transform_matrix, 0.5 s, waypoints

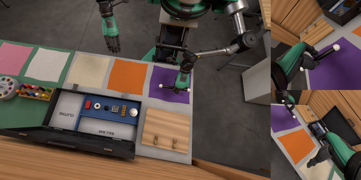R 424 -370 1059, 0 0 -100, 91 42 0, 96, tips 15 -12 123, 21 106 124, 4 106 125, -13 107 122, -28 104 102. L 563 20 880, 0 0 -100, -100 1 0, 12, tips 16 -33 124, 23 -59 126, 6 -59 125, -10 -43 56, -22 -42 51. Base. Camera 918 -183 1687, -34 -5 -94, -17 98 1
right matrix: -0.417 0.909 0.000 0.424 0.909 0.417 0.003 -0.370 0.003 0.001 -1.000 1.059; gripper: 0.096; thumb: 0.015 -0.012 0.123; index: 0.021 0.106 0.124; middle: 0.004 0.106 0.125; ring: -0.013 0.107 0.122; little: -0.028 0.104 0.102
left matrix: -0.012 -1.000 0.004 0.563 -1.000 0.012 0.004 0.020 -0.004 -0.004 -1.000 0.880; gripper: 0.012; thumb: 0.016 -0.033 0.124; index: 0.023 -0.059 0.126; middle: 0.006 -0.059 0.125; ring: -0.010 -0.043 0.056; little: -0.022 -0.042 0.051
base: 0.000 0.000 0.000

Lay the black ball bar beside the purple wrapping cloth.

right matrix: -0.417 0.909 0.000 0.424 0.909 0.417 0.003 -0.370 0.003 0.001 -1.000 1.060
left matrix: -0.012 -1.000 0.006 0.568 -1.000 0.012 0.003 0.008 -0.003 -0.006 -1.000 0.880; gripper: 0.000; thumb: 0.019 -0.063 0.111; index: 0.020 -0.041 0.118; middle: 0.005 -0.045 0.118; ring: -0.010 -0.043 0.055; little: -0.021 -0.042 0.051
base: -0.005 0.012 0.000
